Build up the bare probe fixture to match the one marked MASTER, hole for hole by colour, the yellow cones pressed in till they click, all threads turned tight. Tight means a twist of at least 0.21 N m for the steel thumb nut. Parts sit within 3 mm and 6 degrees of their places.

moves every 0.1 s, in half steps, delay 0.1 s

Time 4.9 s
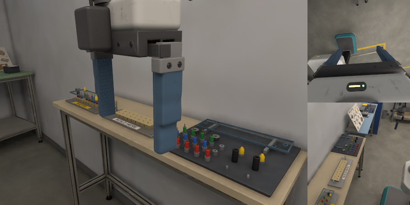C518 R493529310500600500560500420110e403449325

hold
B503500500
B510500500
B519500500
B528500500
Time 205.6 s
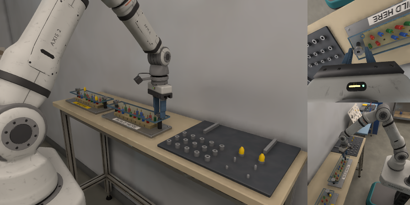C518 R505580458500600500446500584037e459463401

R500500500
hold
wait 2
R500500500500500500463
hold
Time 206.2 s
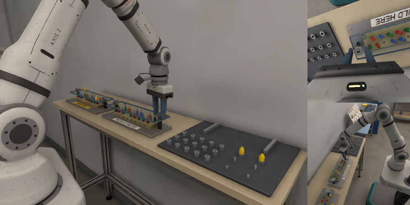C518 R505581458500600500442500581037e459463401

hold
hold
hold
hold
R500500500500528500500
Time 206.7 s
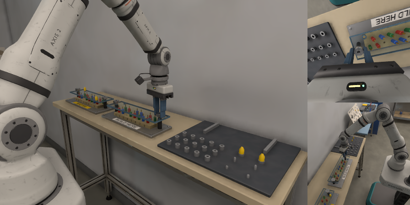C518 R505581458500600500442500581029e459463401

R500500500500574500500
R500500500500606500500
R500500500500616500500
R500500500500618500500
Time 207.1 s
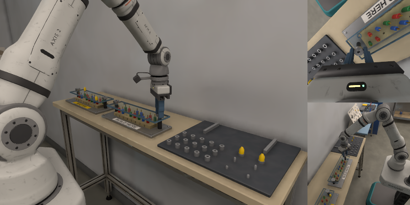C518 R505581458500600500485500599029e459463401

R500500500500618500500
R500500500500618500500
R500500500500618500500
R500500500500618500500
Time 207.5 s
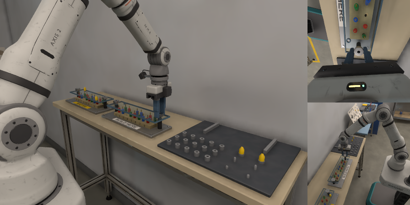C518 R505581458500600500567500575029e459463401

R500500500502618501500
R500500500502618501500
R500500500500618500500
R500500500500618500500
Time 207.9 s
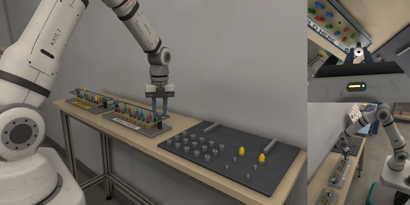C518 R505581458500600500600500496029e459463401

R500500500500618500500
R498500499500618500500
R498500499502618501500
R498500499502618501500
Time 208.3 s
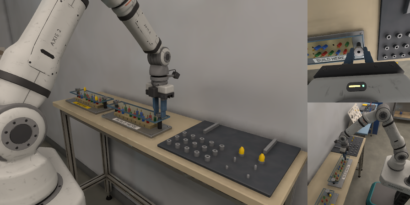C518 R505581458500600500560500420029e459463401

R498500499500618500500
R498500499501618502500
R498500501502620501500
R498500501500620500500
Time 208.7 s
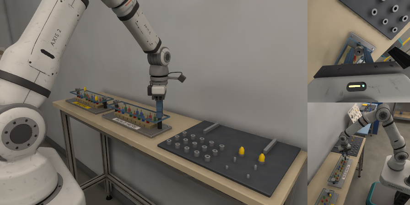C518 R505581458500600500477500403029e459463401

R499500502502618501500
R499500502502618501500
R499500502500618500500
R499500502500618500500
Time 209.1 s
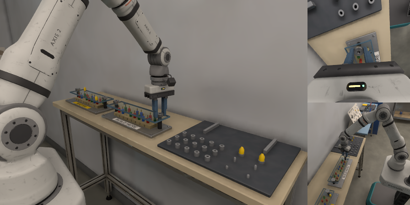C518 R505581458500600500410500457029e459463401

R499500502502618501500
R499500502502592501500
R499500502500544500500
R499500502500512500500
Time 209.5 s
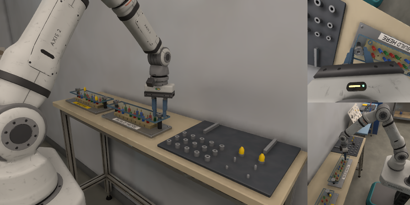C518 R505581458500600500407500536029e459463401

hold
hold
R499500502500498500510
R499500502502498501508
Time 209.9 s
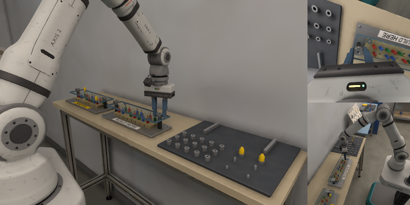C518 R505581458500600500409500541029e459463401

hold
R501500498500500500500
R501500498500474500500
R500500500500426500500
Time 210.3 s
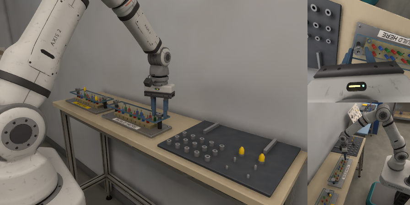C518 R505581458500600500409500541037e459463401

R500498500500394500500
R500498500500384500500
R500500500501382498500
R500500500501380498500
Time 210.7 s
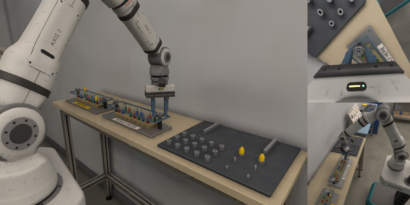C518 R505581458499600500404499474037e459463401

R498500499500382500500
R498500499500382500500
R500500500500382500500
R500498500498382499500
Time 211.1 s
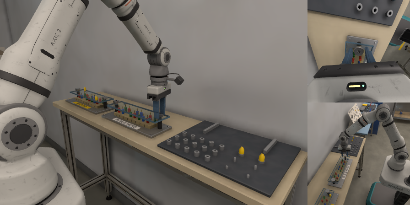C518 R505581458500600501460500408037e459463401

R500500500498382499500
R500500500500382500500
R501500498500382500500
R501500498500382500500
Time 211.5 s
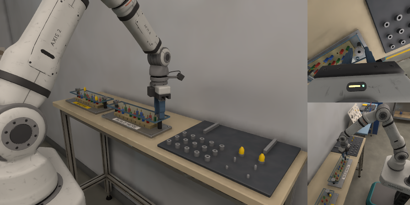C518 R505581458500600500545500411037e459463401

R500500500500382500500
R500500500500382500500
R500498500500382500500
R500498500501382498500
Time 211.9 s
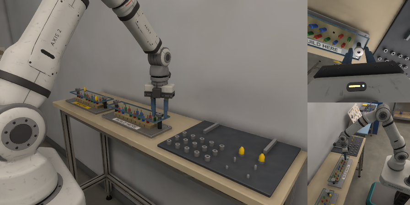C518 R505581458499600500598501479037e459463401

R500500500501380498500
R498500499500380500500
R500500500498382499500
R500500500500382500500
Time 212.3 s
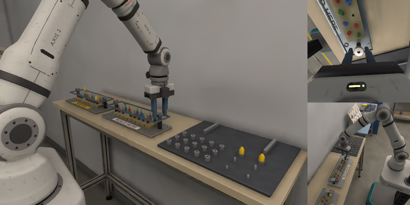C518 R505581458499600500578500563037e459463401

R500500500500382500500
R500500500501382498500
R500500500501382498500
R498498499500382500500
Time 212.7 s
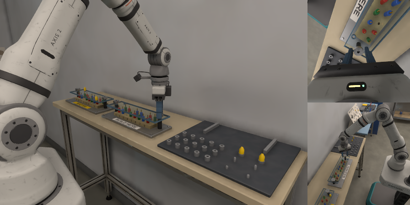C518 R505581458500600500501500600037e459463401

R500498500500408500500
R500500500500456500500
hold
hold
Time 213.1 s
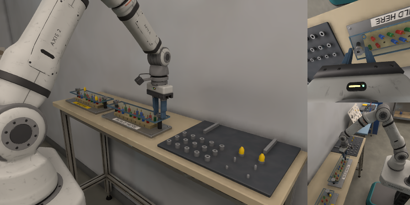C518 R505581458500600500441500581037e459463401

R500498500500500500500
hold
R500500500
R500500500500500500463
hold
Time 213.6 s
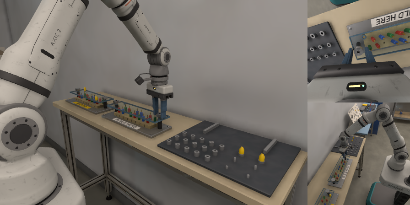C518 R505581458500600500441500581037e459463401

hold
hold
hold
hold
R498500499500526500500
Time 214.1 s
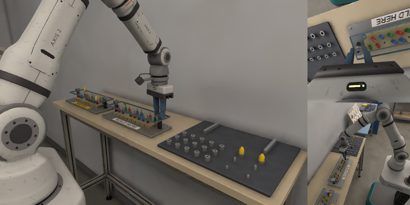C518 R505581458500600500441500581027e459463401

R498500499500574500500
R498500499500608500500
R498500499500618500500
R498500499502620501500
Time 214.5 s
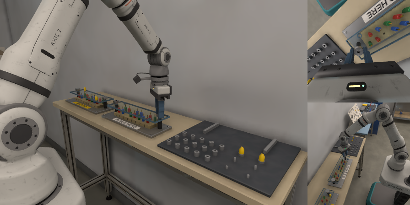C518 R505581458500600500483500599027e459463401

R498500501502620501500
R498500501500620500500
R498500501502620501500
R499500502502618501500
